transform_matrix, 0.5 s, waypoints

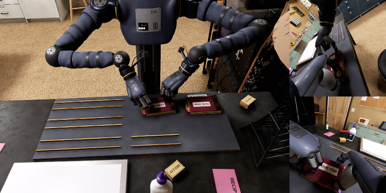R 482 -13 813, 3 43 -90, 99 13 9, 46, tips 16 16 124, 23 78 125, 6 78 125, -10 40 66, -22 40 59. L 442 82 812, 0 1 -100, -33 94 1, 20, tips 16 -30 124, 23 -67 125, 7 -63 125, -10 -42 57, -22 -41 51. Base. Camera 1180 -25 1491, -74 -1 -68, 2 100 -4
right matrix: -0.159 0.987 0.028 0.482 0.891 0.131 0.435 -0.013 0.425 0.094 -0.900 0.813; gripper: 0.046; thumb: 0.016 0.016 0.124; index: 0.023 0.078 0.125; middle: 0.006 0.078 0.125; ring: -0.010 0.040 0.066; little: -0.022 0.040 0.059
left matrix: -0.944 -0.329 -0.001 0.442 -0.329 0.944 0.011 0.082 -0.002 0.011 -1.000 0.812; gripper: 0.020; thumb: 0.016 -0.030 0.124; index: 0.023 -0.067 0.125; middle: 0.007 -0.063 0.125; ring: -0.010 -0.042 0.057; little: -0.022 -0.041 0.051
base: 0.000 0.000 0.000

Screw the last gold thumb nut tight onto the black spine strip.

right matrix: -0.157 0.987 0.035 0.482 0.895 0.127 0.427 -0.014 0.417 0.099 -0.903 0.802; gripper: 0.050; thumb: 0.008 0.012 0.125; index: 0.024 0.078 0.125; little: -0.022 0.040 0.060
left matrix: -0.547 -0.837 -0.001 0.443 -0.837 0.547 0.003 0.082 -0.002 0.002 -1.000 0.812; gripper: 0.022; thumb: 0.016 -0.029 0.124; index: 0.023 -0.066 0.125; middle: 0.007 -0.065 0.125; ring: -0.010 -0.042 0.059; little: -0.022 -0.040 0.053
base: 0.001 0.000 0.000
